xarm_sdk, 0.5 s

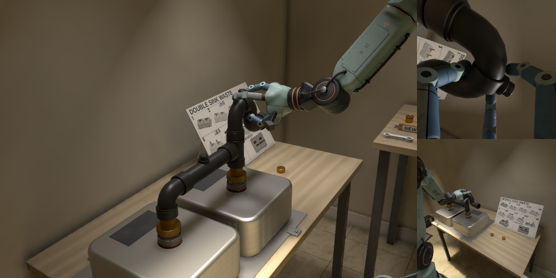R 549 89 375, 95 -21 -22, 21 -4 98, 53, tips 0 -33 146, 27 24 146, -25 24 145. Base. Camera 197 1108 725, 38 -84 -39, -92 -40 -5
arm.set_servo_cartesian([549.3, 88.8, 374.9, 102.5, 0.2, 77.5])
arm.set_gripper_position(314)
arm.move_thumb(0.0, -32.6, 145.7)
arm.move_index(26.7, 24.2, 145.5)
arm.move_middle(-24.9, 23.5, 145.1)
base.move(0.0, 0.0, 0.0)

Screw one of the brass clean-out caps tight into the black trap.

arm.set_servo_cartesian([548.8, 88.3, 376.4, 102.5, 0.2, 77.5])
arm.set_gripper_position(448)
arm.move_thumb(0.0, -45.6, 146.2)
arm.move_index(38.5, 23.2, 146.7)
arm.move_middle(-38.7, 23.1, 146.3)
base.move(0.2, 0.1, 0.0)
